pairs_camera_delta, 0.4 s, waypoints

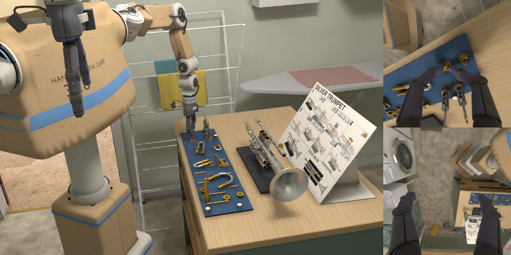R -187 -62 635, 6 89 44, -17 -43 89, 126, tips 0 -74 146, 0 74 147. L 0 19 1645, 6 89 45, 27 -45 85, 11, tips 0 14 146, 0 -14 146. Base. Camera 784, -6 -89 -44

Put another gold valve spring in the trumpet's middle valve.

R: rotation rx=+0.1 ry=+0.0 rz=+0.0 | L: position x=-1 y=-7 z=-4 grip=-11 thumb thumb_x=+0 thumb_y=-15 thumb_z=-7 index index_x=+0 index_y=+23 index_z=-11 | base forward=+0 left=+0 turn_left=+0.0
